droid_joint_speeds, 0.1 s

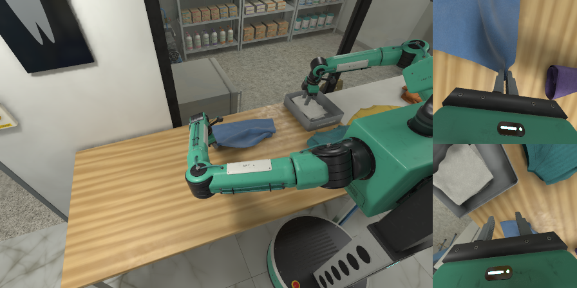R joints 101 24 -108 93 -85 75 -3, 622 -73 210, 9 -1 -100, -94 34 -8, 48. L joints 54 70 -64 87 99 -76 -79, 559 476 89, 0 -34 -94, -100 -1 0, 6. Torso joints 673. Base. Camera -215 689 990, 64 -18 -74, -30 -95 -2

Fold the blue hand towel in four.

[0.00, 0.00, 0.00, 0.01, 0.00, 0.00, 0.00, 0.56, -0.04, 0.05, 0.00, 0.07, 0.01, 0.04, 0.01, 0.94, 0.000, 0.000, 0.000, 0.00]
